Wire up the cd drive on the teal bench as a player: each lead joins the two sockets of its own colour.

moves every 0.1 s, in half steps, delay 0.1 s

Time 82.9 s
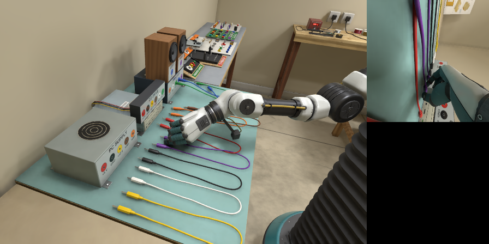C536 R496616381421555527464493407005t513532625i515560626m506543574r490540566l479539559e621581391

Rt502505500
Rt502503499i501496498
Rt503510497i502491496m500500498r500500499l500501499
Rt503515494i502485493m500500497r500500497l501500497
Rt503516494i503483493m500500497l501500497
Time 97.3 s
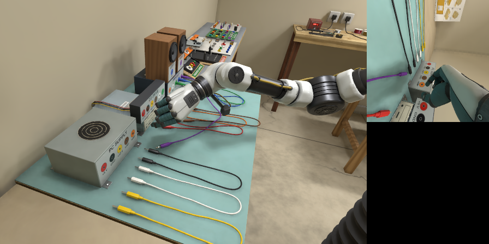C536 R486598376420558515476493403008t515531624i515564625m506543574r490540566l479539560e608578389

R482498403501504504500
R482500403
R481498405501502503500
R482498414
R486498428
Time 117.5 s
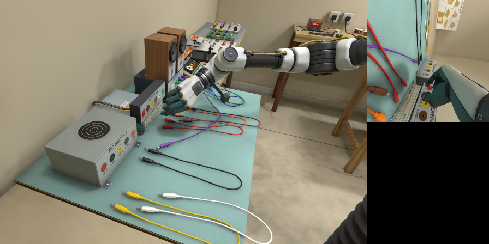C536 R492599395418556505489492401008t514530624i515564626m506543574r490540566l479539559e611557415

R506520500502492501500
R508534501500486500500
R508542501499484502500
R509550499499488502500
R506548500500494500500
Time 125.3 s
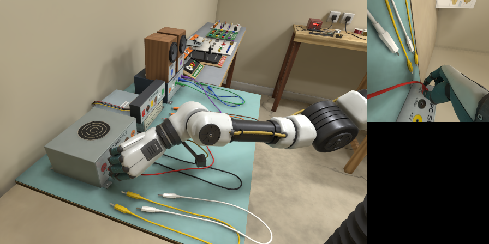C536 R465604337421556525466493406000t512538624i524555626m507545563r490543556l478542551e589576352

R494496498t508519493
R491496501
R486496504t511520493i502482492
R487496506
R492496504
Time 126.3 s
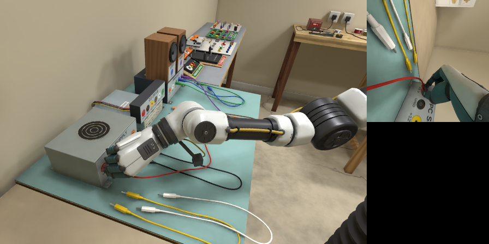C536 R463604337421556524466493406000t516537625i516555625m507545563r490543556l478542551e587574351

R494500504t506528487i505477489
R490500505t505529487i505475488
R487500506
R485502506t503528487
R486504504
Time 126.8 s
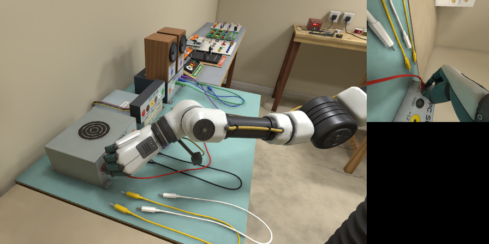C536 R462603338421556524466493406000t518541624i517552624m507545563r490543556l478542551e586573351

R492510497t500522489
Rt500523489i504479489
R494508500t497501501i500501502m499498512r501497510l501497509
R495508503
R494510506t498501500i500500501
R492514506t498506498i500497498m500501501r500500501l500501501
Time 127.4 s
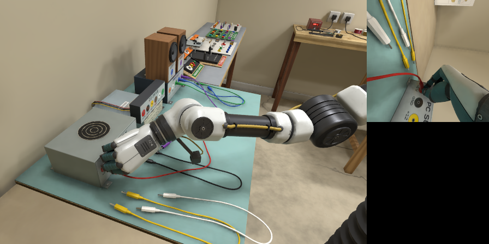C536 R462602338421556524466493406000t518540624i517551625m506543572r490540564l479539558e585573351

R491516503t498507498i501495498m500500498r499501498l500501498
R491514503t498509498i501494498m500500497
R491512501
hold
hold
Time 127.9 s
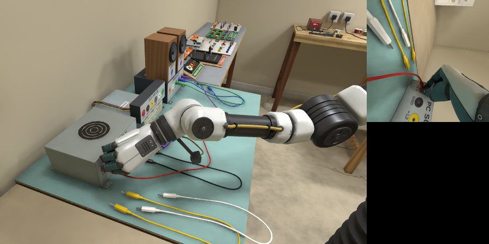C536 R462602338421556524466493406000t517541625i517551625m506543571r490541563l479540557e585573351

R495506503t499505498i501496498r500500499
R501500503t500501500i500499500r500500499
Rt500496500i500504500m500500501r500500501
R500500500t499490500i499511500l500500501
Rt498489499i498517500m500500502r500500502
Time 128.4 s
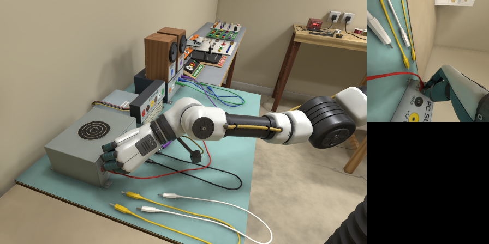C536 R462602338421556524466493406000t518540625i517552626m506543571r490541563l479540557e586574352

Rt497490499i498517498m500500502r500500502l500500501
Ri498513498l500500501
R503496499i499509499
R509500497t499506499i500498500
R517504493499498502500t500518496i502484498m500500497r500500498l501500498
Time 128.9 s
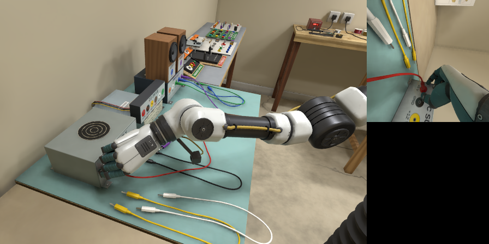C536 R462603338421556524466493406013t516529624i515569623m506543574r490540566l478540559e586574352

R520506490499496502500t503527491i504474493r500500497
R520504492502496501500t503522491i504478492m500500497r500500497l501501497
Rt503515494i502486495m500500497r500500497
R510508495t502503499i500496499m500500497r500500497l500500498
Rt502499501i499500501m500500497r500500497l500500498
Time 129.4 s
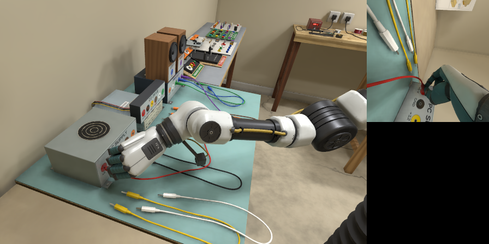C536 R465603337420555523468493405000t514545620i517555622m506543569r490540562l479540556e589577352

R505508497t502496502i500503501m500500497r500501497l500500498
Rt502497502i500502501m500500497l500501498
Rt502496502i499502501m500501498
Rt503496502i499502501m500501500r500501500
Rt503491502i499502501m500500502r500500501l501499501
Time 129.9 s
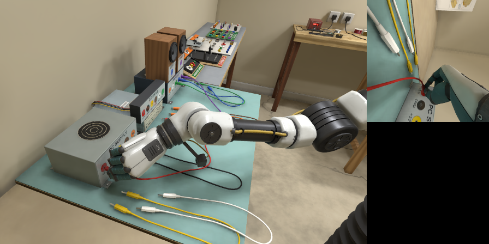C536 R465604337420555523468493405000t512543622i516558624m506544565r490541558l478541553e590577352

Rt503498503i500500502m500499509r500499508l501498507
R503506499t503497502i500499501
R503502499t502499501i500501500
Rt503511496i502489496m500501500r499500500l500501500
Rt504524490i504477490m500500497r500500497l500500497
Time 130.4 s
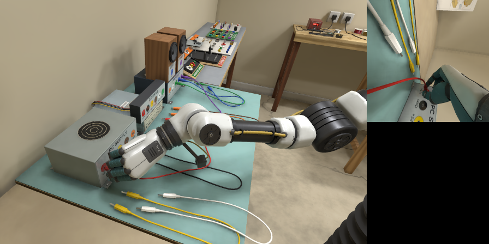C536 R466605337420556523468493405001t514536625i516560625m506543574r490540566l479539560e590577352

Rt504528487i505474488
Rt503524489i503478490m500500497r500500497l501500497
R498494499t503521491i502480491m500500497r500500497
R494492500t503513495i502487495m500500497l501501498
R489490503499500502500t503515495i503486495m500500497r500500497l500500498
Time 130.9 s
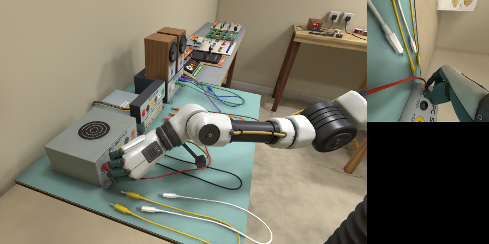C536 R465606337420556523468493405000t514538624i516558625m506543569r490540561l479540555e590577352

R485490506t503519492i503483493m500500497l500500498
R486490504t502523490i503481491m500500497r500501497l500500498
R487492502t501526489i503478490m500500497l500501498
R489492503t502529486i505475488r500501498
R490490505t502532484i505473486m500501498r500501498l500501499
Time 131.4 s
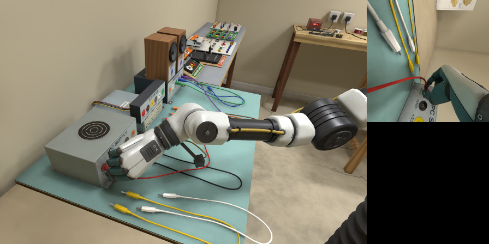C536 R464605337420556522468493405000t516537624i518557624m507544564r490541558l479540552e588575352

R492492506l500501499
R491494508t501531485m500501499r499501499
Rr499502499
R490496505
R491494503
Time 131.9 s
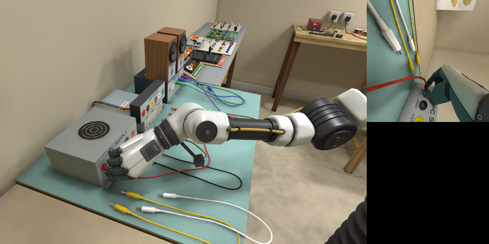C536 R464605337420556522469493405000t516538624i516557624m507545563r490543556l478542551e588575352

R491492503
hold
hold
R488490504t501532484i505472486
R485490506
R485490506
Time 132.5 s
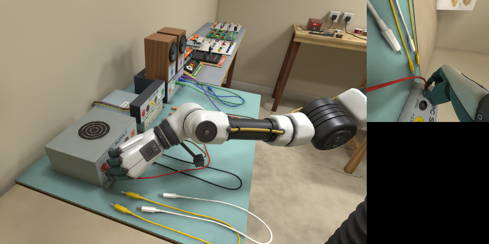C536 R464605337420556522468493405000t516538624i517557624m507545563r490543556l478542551e588575352

R484490503t503532484i505471485
R486488504
R485488506
R487490508
R488492511
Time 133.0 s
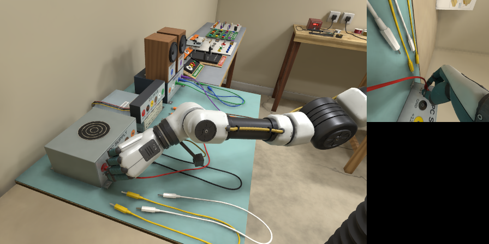C536 R464605337421557522469493405000t517538624i517557624m507545563r490543556l478542551e587575352

R487494508
R485494506
hold
R485490506
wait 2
R485490508t503533482i506469483
R483488507t503535481i506468482
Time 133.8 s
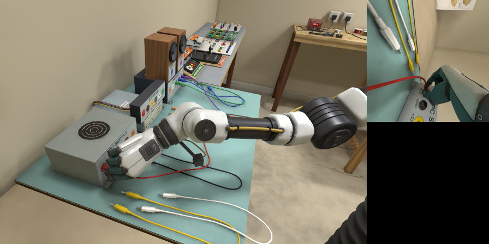C536 R464605337421557522469493405000t517538624i517557624m507545563r490543556l478542551e587574352

hold
R482488504
R484488505
R485486508
R484488510
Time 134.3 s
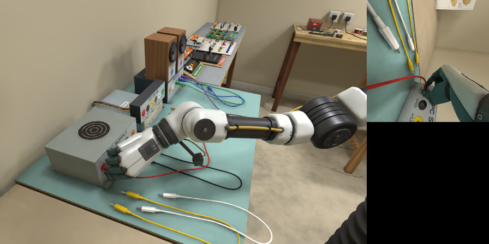C536 R464605337421557522469493405000t518538623i517557624m507545563r490543556l478542551e587574352

R486490510
R484492510
R483494507
hold
R483490507
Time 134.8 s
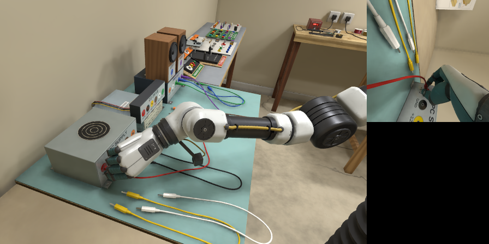C536 R464605337420557522469493405000t518538623i517557624m507545563r490543556l478542551e587574352

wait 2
R483488507t502536480i506466480
R480488508
R481488506t502537479
R482490504
R486486504
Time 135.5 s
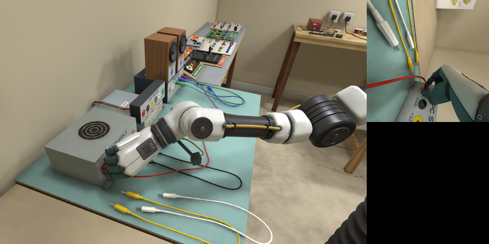C536 R463605338421557522469493405000t519538623i517557624m507545563r490543556l478542551e586573352

R487486506
R487488508
hold
R487490508
R485492506
hold
R485488506
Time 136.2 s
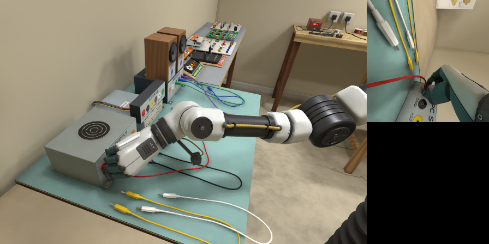C536 R463605338421557522469493405000t519538623i517557624m507545563r490543556l478542551e586573352

hold
hold
R494492504t500520492i502481492
R501492503t499500500i500499500
R511484499t500498500i501502500
R522474497t501497500i501503500
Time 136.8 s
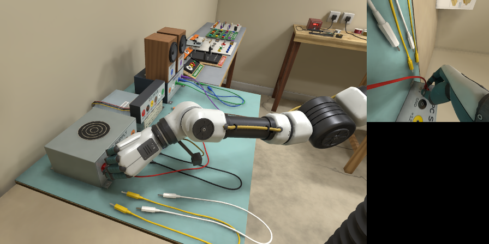C536 R463605338420556522469493405000t519537624i516559625m507545563r490543556l478542551e587574352

R542464499
R565464507t500497500m500500501
R580476526t498496500i499500500m500499505r500499502l500499501
R589492544t497497501i499501501m500498507r500498506l501498505
R584502551t497498501i499502501m500499507r500498504l500499504
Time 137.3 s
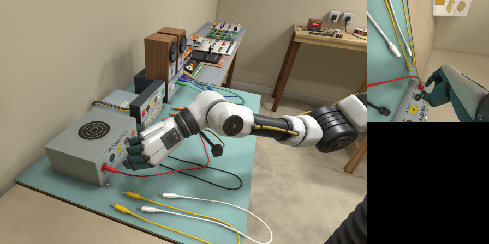C536 R477598341420555523468493405005t518532624i516561625m507544566r490543557l478541552e598583359

R579502547m500500505r500499506l500499503
R562500535m500501504r500499505l501498503
R543498523m500500502r500499505l501499503
R523498512t499500500m500500502r500500502
Rr500500501l501500501
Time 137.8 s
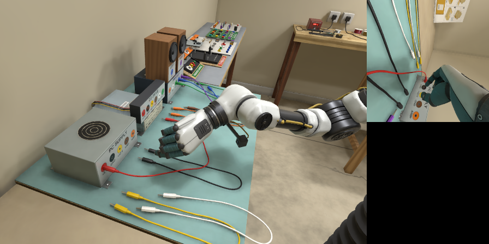C536 R493599351420555523468493405007t516531625i516563626m507543573r490540565l478539558e614588376

Rl500500501
R501496498l500500501
B500499500
B503491500
B509477500
B514464501
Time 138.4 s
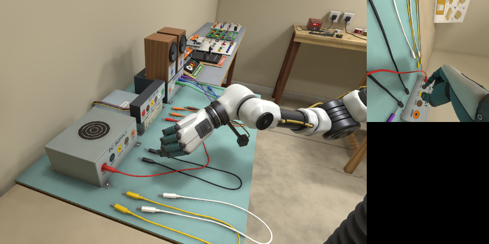C536 R493599352420555523468493405008t515531625i516563626m507543574r490540566l478539559e614588378

B515460501
B512466501
B507480500
hold
hold
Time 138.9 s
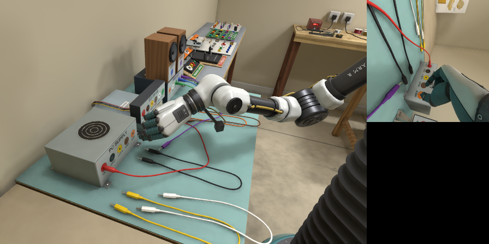C536 R479601368420556522468492405008t515531625i516563626m507543574r490540566l478539559e602588392

hold
hold
hold
hold
hold
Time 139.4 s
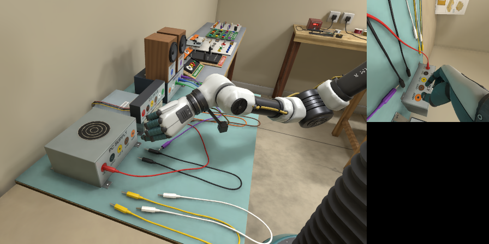C536 R482599365420555523468493405008t515531625i516563626m507543574r490540566l478539559e603588391

hold
hold
hold
R505496504500494500500
R506498506500488500500
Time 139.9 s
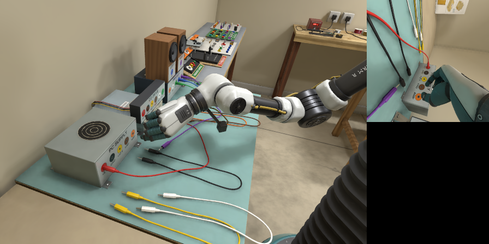C536 R481599366420555523468493405008t515531625i516563626m507543574r490540566l478539559e602588391

R510498508500480500500
R514496509500474500500
R515496511500468500500
R513496511500466500500
R511496512500464500500
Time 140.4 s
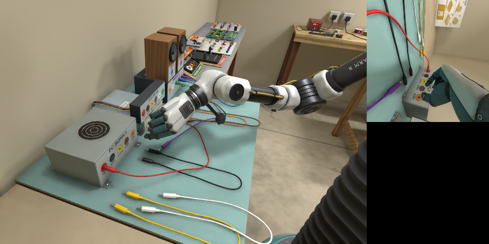C536 R483600367417555507487493401008t515531625i516563626m507543574r490540566l478539559e602583404

R511496510500462500500
R511496510500462500500
R509496509501462498500
R509496509499462497500
R509494509498462499500
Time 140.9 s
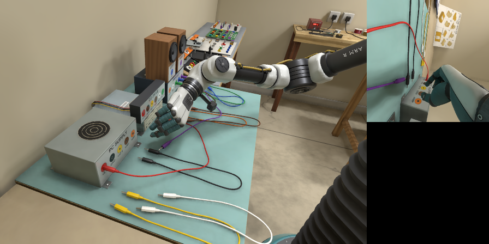C536 R486600370419556480520494402008t515531625i516563626m507543574r490540566l478539559e597572414

R509494509500462500500
R509494509500462500500
R510496508500462500500
R511496510500464500500
R512496508501466498500
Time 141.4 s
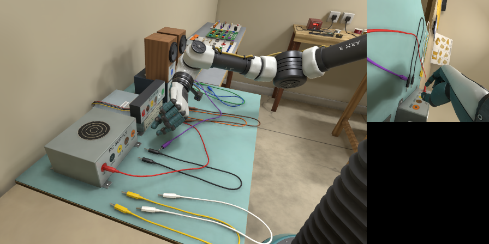C536 R488599372431555454551493414008t515531625i516563626m507543574r490540566l478539559e586566411

R514496509501470498500
R520496511500482500500
R525496515500492500500
R521498513
R509496505502498501500
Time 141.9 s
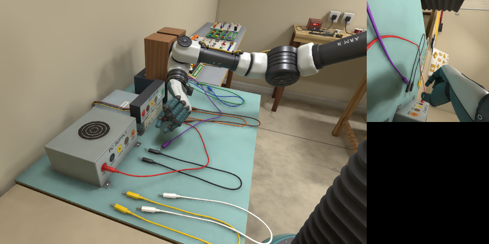C536 R492600375442555440568493427008t515531625i516563626m507543574r490540566l478539559e579562408

hold
R501496496
hold
hold
hold
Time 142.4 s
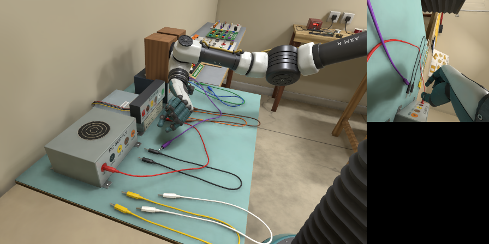C536 R493600375442556440569493428008t515531625i516563626m507543574r490540566l478539559e580562408

hold
R505506497
R506520494
R507536492498498499500
R507546492
R507550492
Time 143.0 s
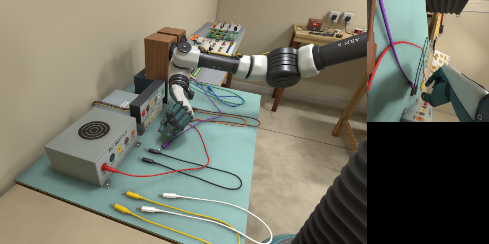C536 R494605374443555439569492428008t515531625i516563626m507543574r490540566l478539559e579563406

R506546496
R505534497
R503520497
R505508497503500499500
hold
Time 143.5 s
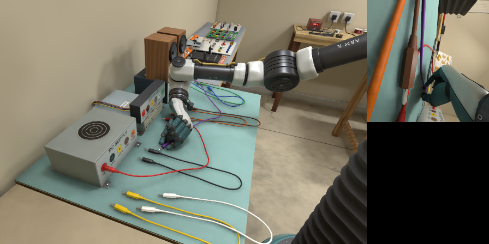C536 R494615374443555439569492428007t513531625i516563626m507543574r490540566l478539559e576564401

R504498499t502499500
R503498499500500500500t503499500
Rt504499500
Rt504499500
Rt503505500i500495500
Rt503504500
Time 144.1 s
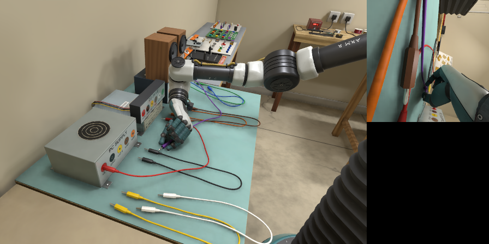C536 R494616374443556439570493429007t513531624i516563626m507543574r490540566l478539559e575563400

Rt502505500i500494500
Rt503505500i501494500
Rt502505500i501493500
Rt502503499i501495498
Rt503509497i502490496m500500498r500500498l501501499
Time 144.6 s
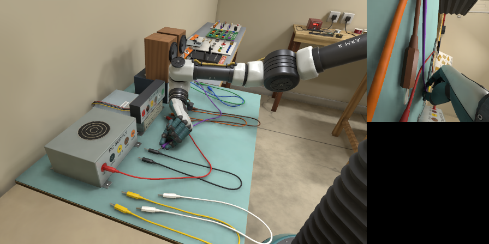C536 R494616374443556439570493429001t513534625i516558627m507543574r490540566l478539559e575563400

Rt504515494i503484493m500500497r500500497l501501497
Rt503516494i503483493m500500497r500500497
Rt503515495i503482493m500500497r500500497l501500498
Ri503483493m500500497r500500497l501500498
Rm500500497l500500498
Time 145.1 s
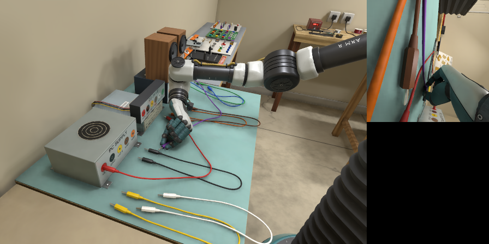C536 R494616374444556439570492429000t513536624i516557626m507543570r490540563l479540556e575563400

Rm500500497r500500497l500500498
hold
R504496499m500500497r500501497l500501498
R504486499
R506472502m500500497r500501498l500501498
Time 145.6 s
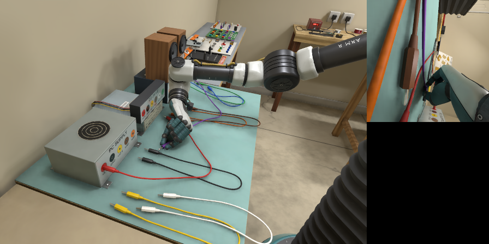C536 R494616374444556439570492429000t513536624i516556626m507544566r490540559l479540553e575563400

R511454506t502513496i502486495m500501498r500501498
R522446509t502508498i502491497l500501499
R542450518t501507498i501492497r500502499
R563458527t502509498i502490497
R570466532t502511497i502489496
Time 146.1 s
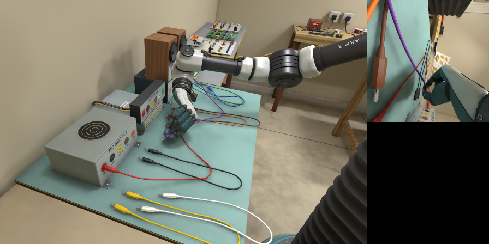C536 R498606376443556440569493428001t514535624i516556626m507545563r490542556l478542551e584565410

R563470527t502513496i502487495
R548476520t502514496i502485495
R535482514t502515495i503484494
R519490506t502514496i503486495
Rt501509497i501490496m500500499
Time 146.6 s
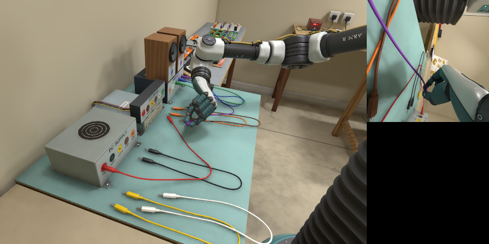C536 R512600383443556440569493428000t514536624i517556626m507545563r490543556l478542551e598557429

Rt501507498i499492497
Rt502507498i500492497m500500501r499500501
R503496499l501500501
hold
B499500495
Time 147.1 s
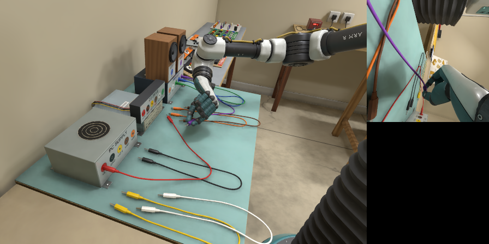C536 R513600383444556439569492428001t514535624i516556626m507545564r490543557l478542551e599556429

B496502481
B492504463
B488506448
B487507443
B488506448
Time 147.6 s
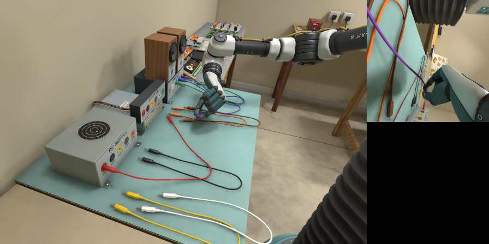C536 R522600396438556445562492422001t514535624i516556626m507545564r489543557l478542552e612556434

B491504460
B495502479
hold
hold
hold
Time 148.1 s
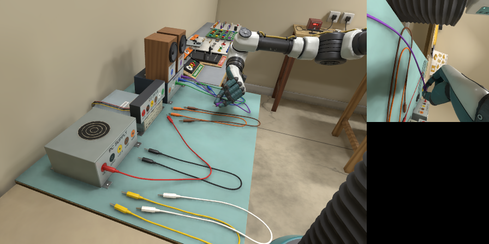C536 R537599411432556453553493415001t514535624i516557626m507545564r489543557l478542552e630556437

hold
hold
Rt500508498
hold
hold
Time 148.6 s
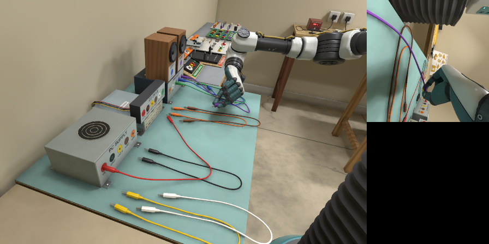C536 R536600411432556453553492415001t514535624i516557626m507545564r489543557l478542552e630556437

R506494513
R513490530
R522486554
R529482573
R536478590500502500500
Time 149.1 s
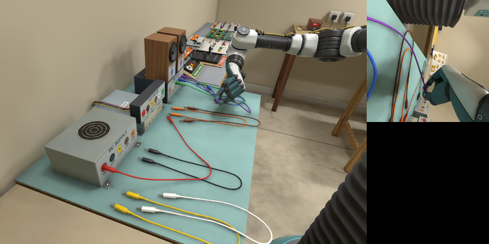C536 R538599417432556453553492415001t513535624i516557626m507545564r489543557l478542552e630553439

R536476594500506500500
R535478592500518500500
R530480582500530500500t501509497
R517480569502534501500t501508498
R501482555502534501500
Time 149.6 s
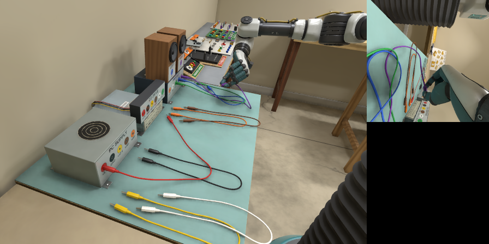C536 R546594441427556461542492410001t513535624i516557626m507545564r489543557l478542552e634540445

R484484543500536500500
R471486537500536500500
R461488527500536500500
R453488522500538500500
R450488517502538501500t501509497
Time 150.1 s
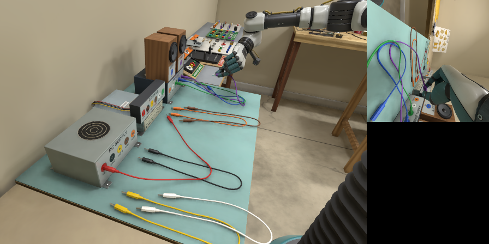C536 R540591454418556486512492401001t513535624i516557626m507545564r489543557l478542552e636530448

R448488517502538501500t502510497i502489497
R444488517500540500500t501512496i502488496m500500499r500500499l500500499
R439488520500538500500t501513496i502486495
R434488522502536501500t502514495i503484494
R431486523502530501500t503516494i503483493
